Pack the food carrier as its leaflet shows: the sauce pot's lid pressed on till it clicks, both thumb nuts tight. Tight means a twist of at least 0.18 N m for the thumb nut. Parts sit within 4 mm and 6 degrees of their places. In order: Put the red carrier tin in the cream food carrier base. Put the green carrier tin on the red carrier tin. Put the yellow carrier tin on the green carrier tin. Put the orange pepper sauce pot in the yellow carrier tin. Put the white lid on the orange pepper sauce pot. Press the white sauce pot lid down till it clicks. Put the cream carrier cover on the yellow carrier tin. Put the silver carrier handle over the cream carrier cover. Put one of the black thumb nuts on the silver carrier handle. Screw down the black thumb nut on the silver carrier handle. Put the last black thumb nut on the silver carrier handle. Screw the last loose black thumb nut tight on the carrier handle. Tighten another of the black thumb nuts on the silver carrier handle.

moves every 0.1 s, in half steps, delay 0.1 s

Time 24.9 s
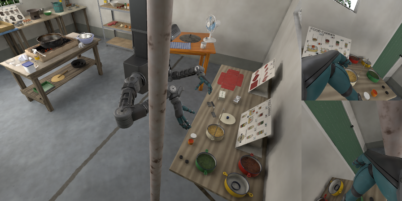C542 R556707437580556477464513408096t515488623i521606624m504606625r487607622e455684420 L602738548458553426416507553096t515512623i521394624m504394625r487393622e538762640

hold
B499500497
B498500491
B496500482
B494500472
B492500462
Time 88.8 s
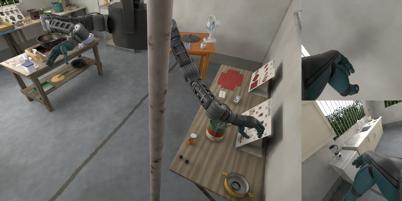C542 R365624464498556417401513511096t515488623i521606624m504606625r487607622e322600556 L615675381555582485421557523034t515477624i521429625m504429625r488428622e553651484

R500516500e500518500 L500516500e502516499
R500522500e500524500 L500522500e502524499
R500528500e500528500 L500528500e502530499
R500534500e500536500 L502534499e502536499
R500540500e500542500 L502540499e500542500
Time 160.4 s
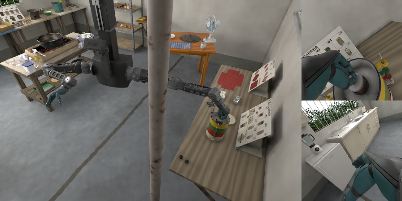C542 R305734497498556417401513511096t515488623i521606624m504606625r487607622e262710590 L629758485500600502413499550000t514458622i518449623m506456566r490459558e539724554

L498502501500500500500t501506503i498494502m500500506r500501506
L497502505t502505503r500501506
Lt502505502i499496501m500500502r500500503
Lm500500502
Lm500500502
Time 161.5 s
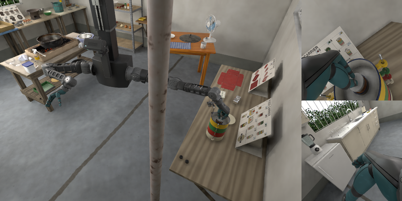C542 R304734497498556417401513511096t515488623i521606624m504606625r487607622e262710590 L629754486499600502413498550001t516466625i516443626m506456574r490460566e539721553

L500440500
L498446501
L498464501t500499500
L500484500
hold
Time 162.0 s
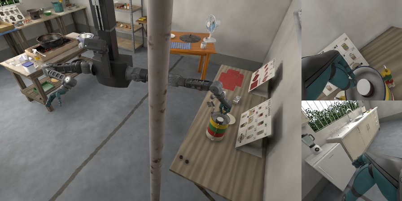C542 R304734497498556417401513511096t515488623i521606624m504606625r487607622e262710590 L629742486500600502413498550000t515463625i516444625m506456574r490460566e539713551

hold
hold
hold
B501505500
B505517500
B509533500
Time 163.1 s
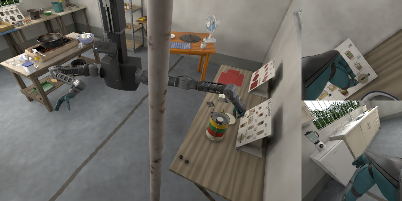C542 R329734484498556417402513511096t515488623i521606624m504606625r487607622e285710577 L653742473500600502413499550000t515463625i516444625m506456574r490460566e563713539

hold
hold
hold
hold
hold
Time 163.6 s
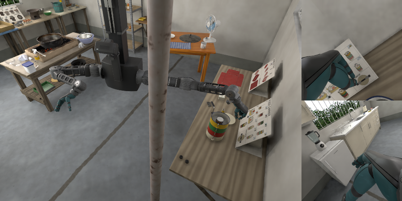C542 R328734484498556417401513511096t515488623i521606624m504606625r487607622e286710577 L653742473500600503413498550000t515463625i516444625m506456574r490460566e563713538

hold
hold
L505502522496494499500t500508500i499492500
L511500547489484499500t500517500i499483500
L517502572485476499500
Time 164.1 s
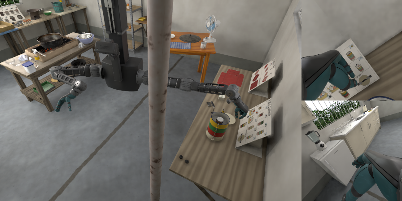C542 R329734484498556417401513511096t515488623i521606624m504606625r487607622e286710576 L655742478500600497410501543014t515474625i515433625m506456574r490460566e564721540

L521502590482472495500
L524504598480468496500e493580530
L524506598480468498500
L521512590482468497500
L519522582480468496500
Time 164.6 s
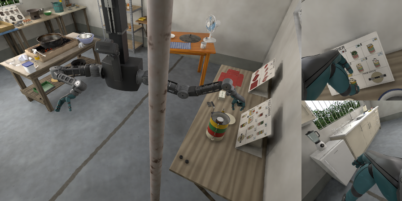C542 R329734484498556417401513511096t515488623i521606624m504606625r487607622e286710576 L660743500506598481402509518023t515480625i515427625m506456574r490460566e561741546

L516534575480468496500
L515544566480468498500
L513554559480468496500
L511562553480468496500e471560516
L509572547480468498500
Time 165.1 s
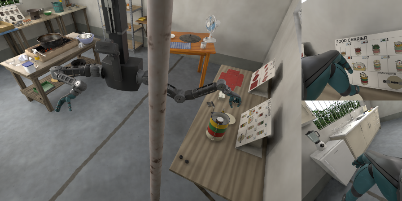C542 R329734484498556417401513511096t515488623i521606624m504606625r487607622e286711576 L664757518518592464402513484023t515480625i515427625m506456574r490460566e555757550

L509580541480468498500
L508584537480470496500
L505588534480470496500
L505590534480468496500
L506588532482470497500
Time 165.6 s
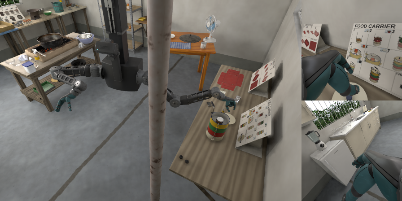C542 R329734484498556417401513511096t515488623i521606624m504606625r487607622e286711576 L666777527531584455410510457023t515480625i515427625m506456574r490460566e545770549

L504570526485476499500
L504548518489482497500
L503528510495490497500
L501514504497494499500
hold
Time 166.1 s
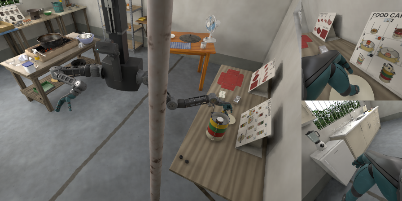C542 R329734484498556417401513511096t515488623i521606624m504606625r487607622e286711576 L667789531539579453418508444023t515480625i515427625m506456574r490460566e540774548

hold
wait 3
L499500503
hold
hold
hold
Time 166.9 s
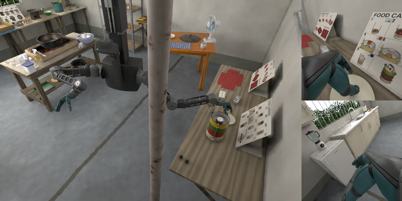C542 R329734484498556417401513511096t515488623i521606624m504606625r487607622e286711576 L667789531539579453418508444023t515480625i515427625m506456574r490460566e540774548

L499520496
L499538492501502502500
L498548492
L499542496
L500536500
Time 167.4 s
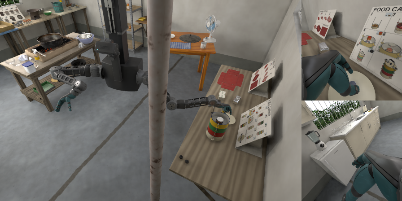C542 R329734484498556417401513511096t515488623i521606624m504606625r487607622e286711576 L667797530538580453417507445023t515480625i515427625m506456574r490460566e539775548

L500528500
L500514500
hold
hold
Lt500494500i500505500
L500500500
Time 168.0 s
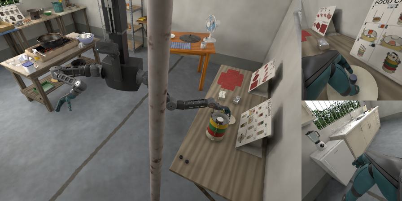C542 R329734484498556417401513511096t515488623i521606624m504606625r487607622e286711576 L667801530538580453417507445023t515479625i515427625m506456574r490460566e538776548

Lt500494500i500505500
Lt500495500i500505500
Lt500495500i500505500
Lt500495500i500505500
Lt500500499i500506500
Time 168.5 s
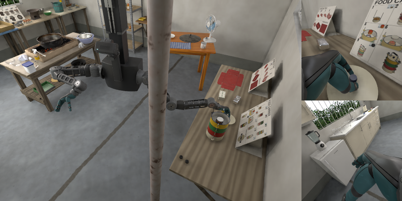C542 R329734484498556417401513511096t515488623i521606624m504606625r487607622e286711576 L667801530538580453417507445010t515471625i515435626m506456574r490460566e538776548

Lt500496499i500505499
Lt501489497i502511497m500500498r500500498
Lt502481494i503515494m500500497r500500497
Li502515494m500500497r500500497
Lt501481494i502517494m500500497r500500497
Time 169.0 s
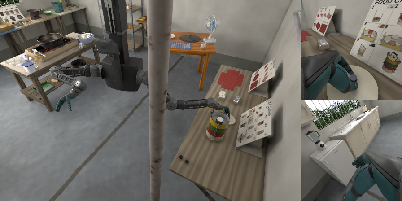C542 R329734484498556417401513511096t515488623i521606624m504606625r487607622e286711576 L667802530538580453417507445007t515469624i516437625m506456571r490460563e538776548

Lt501483495m500500497r500500497
Lm500500497r500500497
Lm500500497r500500497
L500494500
L500470500m500500497r500499498e504496505
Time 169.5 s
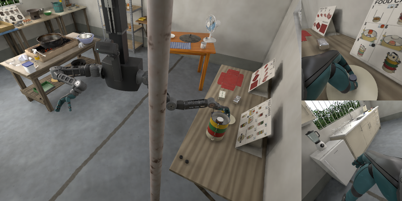C542 R329734484498556417401513511096t515488623i521606624m504606625r487607622e286711576 L667801530538580453417507445007t515469624i515437625m506456567r490460559e538776548

L499442498
L498414492500504500500m500500497r500499498
L492396488500510500500
L486388483500514500500
L483390480500516500500m500499499r500498499
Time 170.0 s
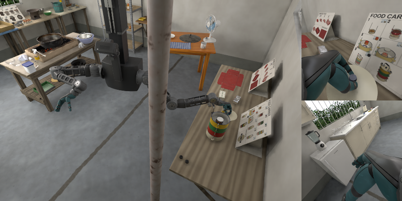C542 R329734484498556417401513511096t515488623i521606624m504606625r487607622e286710576 L665779527536580451414507449007t515469624i515437625m506456563r490459556e542772548

L481392481500518500500
L481390481500518500500
L483390480501518502500e535462503
L482390477501518502500
L477392474500520500500
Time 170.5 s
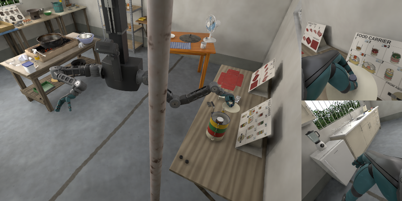C542 R329734484498556417401513511096t515488623i521606624m504606625r487607622e286711576 L660753522528580447408507462008t515469624i515437625m507455563r490457556e549764547

L470398466500522500500
L457414453500524500500
L447432442500524500500
L437468430500524500500
L433500423498522501500e484522495
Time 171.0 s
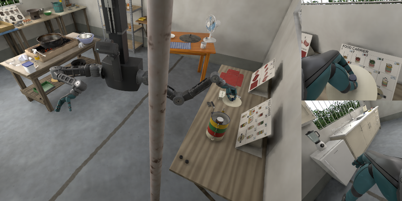C542 R329734484498556417401513511096t515488623i521606624m504606625r487607622e286710576 L649730510517580442402507482008t515469624i515437625m507455563r490457556e553757544

L430528422499520503500
L433540423501518502500
L438548426500516500500t503483495
L445550436500514500500
L464550461499510503500
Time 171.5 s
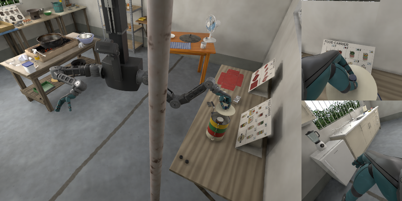C542 R329734484498556417401513511096t515488623i521606624m504606625r487607622e286710576 L631739489506580440400507498008t515469624i515437625m507455563r490457556e544768542

L487546485
L499532498
L500516500
hold
hold
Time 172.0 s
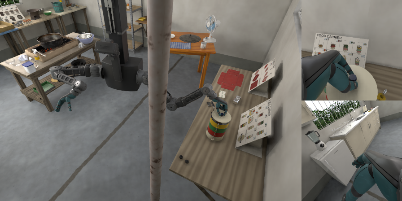C542 R329734484498556417401513511096t515488623i521606624m504606625r487607622e286710576 L627747486504580440400506501008t515469624i515437625m507455563r490457556e541772542

hold
L503502501
L503506501
L500510500
L498510501
L500510500
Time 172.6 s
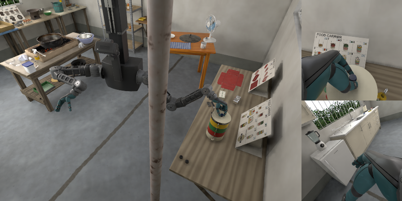C542 R329734484498556417401513511096t515488623i521606624m504606625r487607622e286710576 L628749486504580440400506501008t515469624i515437625m507455563r490457556e540773543

L500510500
L500510500
L500510500
L502510499
L500510500
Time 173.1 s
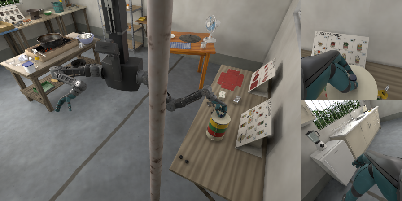C542 R329734484498556417401513511096t515488623i521606624m504606625r487607622e286710576 L628752486504580440400506501008t515469624i515437625m507455563r490457556e539774543

L500508500
hold
L500500500
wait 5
Lt501485496i503516495
Lt500493498i501507498
Lt500501500i500499500
Lt500503500i499497500
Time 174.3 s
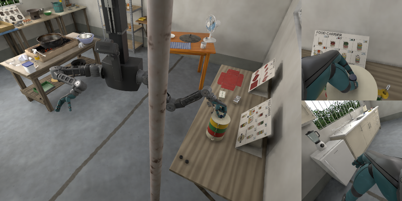C542 R329734484498556417401513511096t515488623i521606624m504606625r487607622e286710576 L628752486504580440400506501010t516470624i515436626m507455563r490457556e538774543

Lt500504500i500496500
Lt500510500i500491500m500500502r500501503
Lt500508500m500501507r500503506
Lm500501508r500503507
Lm500501507r500501506
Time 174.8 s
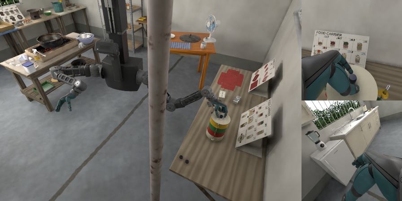C542 R329734484498556417401513511096t515488623i521606624m504606625r487607622e286710576 L628752486504580440400506501023t515479624i515427626m507456569r490460561e538774543

Lm500500505r500500504
hold
L500486500
L498466501r500500501
L500446500
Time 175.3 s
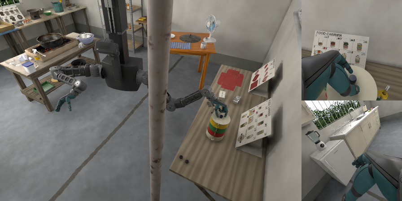C542 R329734484498556417401513511096t515488623i521606624m504606625r487607622e286710576 L627748486504580440400506501024t515480624i515426626m507456574r490460566e540773542

L502434499
L502436499
L500448500
L498468501501500502500
hold
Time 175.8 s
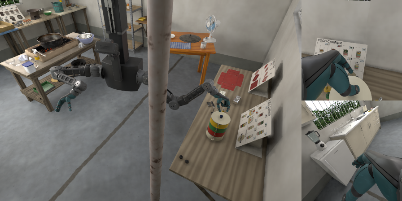C542 R329734484498556417401513511096t515488623i521606624m504606625r487607622e286710576 L628735486503580440400505501024t515480624i515426626m507456574r490460566e546765540

L500498500
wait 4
L502502499
hold
hold
hold
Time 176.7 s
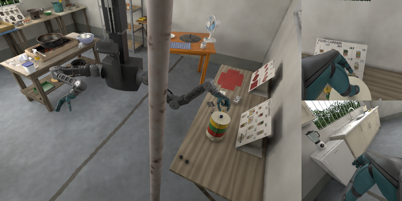C542 R329734484498556417401513511096t515488623i521606624m504606625r487607622e286710576 L628735486503580440400505501024t515480624i515426626m507456574r490460566e546765540

Lt499502500i500498500m500500502
Lt499510502i501488502m499500515r500501508
Lt499521501i503478501m498482538r499495532
Lt500527499i505478499m498451546r497464552
Lt501522497i505481497m498442532r498436543
Lm500463510r499442519
Lm500481500r500474502
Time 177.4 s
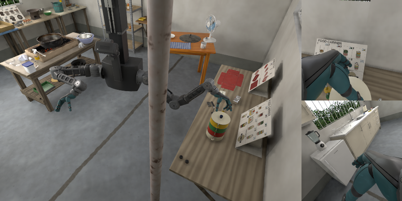C542 R329734484498556417401513511096t515488623i521606624m504606625r487607622e286710576 L628735486503580440400505501094t515510624i521397625m504405626r488412623e546765540

Lr500490498
Lt500498501i500503501m500503500r500499499
L500500519503498495500t500488501i500516501m500512500r500510499
L500500546508496491500m500512500
L500500576514492485500t500488501i500511500m500512500r500512500
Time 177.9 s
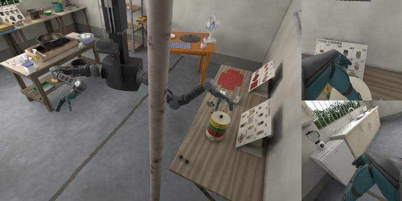C542 R329734483498556417401513511096t515488623i521606624m504606625r487607622e286710576 L628735489506581441400507500086t515506624i521406626m504404625r488403622e546766542

L500498595519490481500i500511500m500512500r500512500e493524542
L501500605520490479500t500494499i500512500m500512500r500512500e489526550
L501502607520490479500t500491499i500511500m500511500r500512500e486528549
L501510607520490479500t500490500i500505500m500505500r500505500e478532547
L501518605522490476500t500490500i500503500m500504500r500504500e470536550
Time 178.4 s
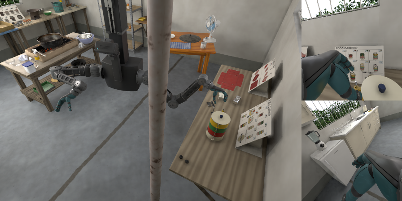C542 R329734484498556417401513511096t515488623i521606624m504606625r487607622e286710576 L629736518528587458404528494051t515489624i521424626m504423625r488422622e542774553

L501532601524488475500t500495500i500505500m500503500e456544552
L500548595524486475500t499500500i500501500m500501500r500501500e442550553
L500566584522488476500t500492499i500504499m500502499r500501500e426554551
L499580574522488476500t500497500i500498500m500499500e413552550
L500590563522488476500
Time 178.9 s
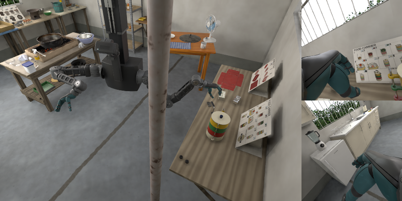C542 R329734484498556417401513511096t515488623i521606624m504606625r487607622e286710576 L630747542548585478413548493040t515481624i521428625m504425625r488424622e525787567

L501596554520488477500
L501602548520488479500
L500602544520490479500
L500586538517492482500m500501500
L499564530512492486500
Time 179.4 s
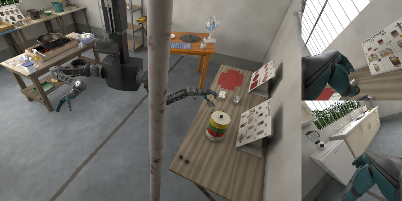C542 R329734484498556417401513511096t515488623i521606624m504606625r487607622e286710576 L630774557567574501426567496042t515481625i521425626m504424625r488424622e501795572

L501538516
L502520506503498495500
hold
L501502502
hold
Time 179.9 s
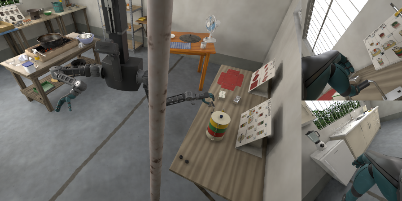C542 R329734484498556417401513511096t515488623i521606624m504606625r487607622e286710576 L631780560571571505429571497042t515481625i521425626m504425625r488424622e497795571

hold
L517520501501500502500
L532540500
L539548502
L536546501
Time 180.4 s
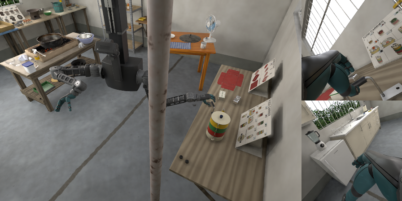C542 R329734484498556417401513511096t515488623i521606624m504606625r487607622e286710576 L636787560570571505429570497042t515481625i521425626m504425625r488424622e500795570

L530536501
L521526501
L513514502
hold
hold
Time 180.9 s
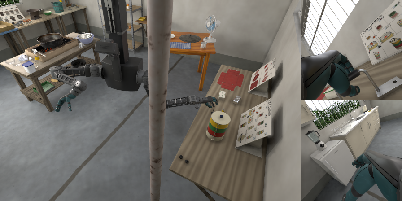C542 R329734484498556417401513511096t515488623i521606624m504606625r487607622e286710576 L641793560570571505429570497042t515481625i521425626m504425625r488424622e503795568

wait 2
Lt500495500i500506500m500505500r500505500
hold
Lt500495500i500506500m500505500r500505500
Lt500495500i500506500m500505500r500505500
Lt500495500i500506500m500505500r500505500
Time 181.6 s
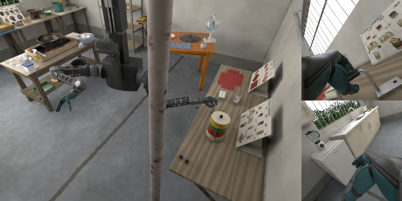C542 R329734484498556417401513511096t515488623i521606624m504606625r487607622e286710576 L641793560570571505429570497029t515476625i521433626m504432625r488431622e503795568

Lt500495500i500506500m500505500r500505500
Lt500495500i500506500m500505500r500505500
Lt500495500i500506500m500505500r500505500
Lt500495500i500507500m500505500r500505500
Lt500495500i500507500m500505500r500505500
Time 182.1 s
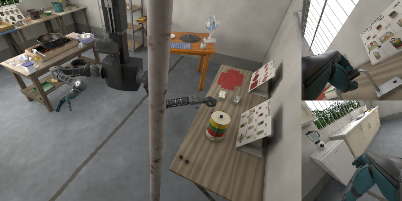C542 R329734484498556417401513511096t515488623i521606624m504606625r487607622e286710576 L641793560570571505429570497012t515468625i521442626m504440625r488439622e503795568

Lt500495500i500507500m500505500r500505500
Lt500495500m500505500r500505500
Lt500494500i500501499m500505500r500505500
Lt500499499m500505500r500505500
Lt501489496i499510497m500501499r500508500
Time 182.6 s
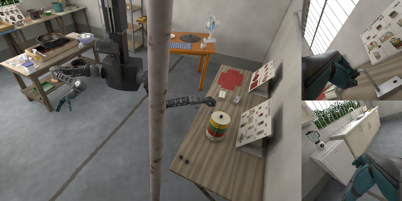C542 R329734484498556417401513511096t515488623i521606624m504606625r487607622e286710576 L641793560570571505429570497001t515463625i521447626m504448626r488447622e503795568

Lt502481492i498515495m500502497
Lt503475489i498518492m500504496
Li499519492m500504498r501504498
Li499518492r501504498
Lt503478491m500501500
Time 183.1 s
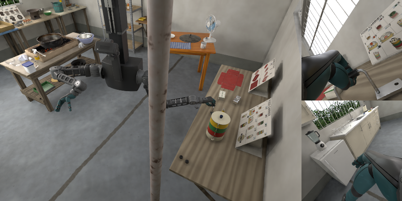C542 R329734484498556417401513511096t515488623i521606624m504606625r487607622e286710576 L641793560570571505429570497000t515460623i520448626m504451622r488453622e503795568

hold
L500496500
L499474498
L499446496
L501420489501504502500
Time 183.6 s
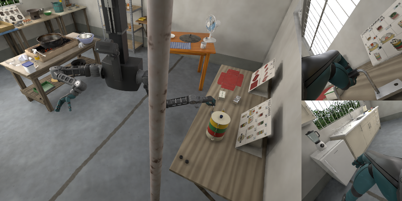C542 R329734484498556417401513511096t515488623i521606624m504606625r487607622e286710576 L641785560570571505429570497000t515460623i521449626m504451622r488453622e504794569

L499404479501508502500e535488537
L496398470500512500500
L494400464500514500500
L494400462500516500500
L493400460500516500500
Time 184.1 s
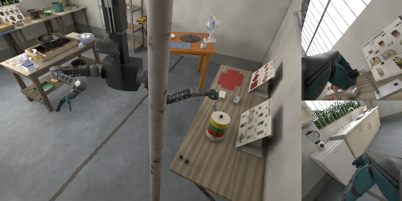C542 R329734484498556417401513511096t515488623i521606624m504606625r487607622e286710576 L640761552570572498428570504000t515460623i521449626m504451622r488453622e515790577

L493402458500516500500
L491404454500516500500
L491410446500516500500
L490414438498516501500
L489426428498518501500
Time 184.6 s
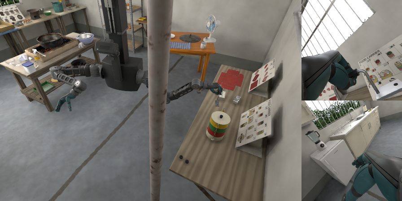C542 R329734484498556417401513511096t515488623i521606624m504606625r487607622e286710576 L638737538568572487430569515000t515460623i521449626m504451622r488453622e531782577

L486436420500518500500e550466486
L486452412500518500500
L486464406500518500500
L484478400500516500500t504479491r500503498
L483488398500516500500
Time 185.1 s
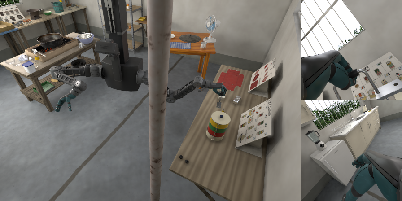C542 R329734484498556417401513511096t515488623i521606624m504606625r487607622e286710576 L634725514565572477433569526000t515460623i521449626m504451622r488453621e541774571

L483496398498514501500e520482472
L483498398498514501500
L484502400500516500500
L484506406500514500500
L490520436500510500500
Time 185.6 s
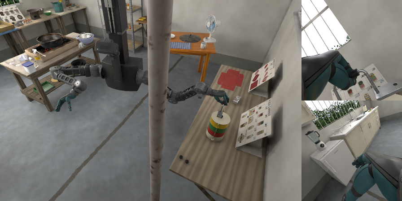C542 R329734484498556417401513511096t515488623i521606624m504606625r487607622e286710576 L630725487561572468436569534000t515460623i521449626m504451622r487454621e546770562

L494532470
L498528494
L499512498
L500502500
hold
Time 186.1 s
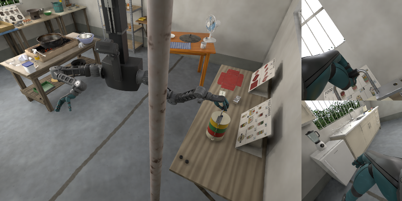C542 R329734484498556417401513511096t515488623i521606624m504606625r487607622e286710576 L629730482561572467437569535000t515460623i521449626m504451622r487454621e544772562

L501500502
hold
L502500499
L504506501496498501500
L507514502493498504500e494506502
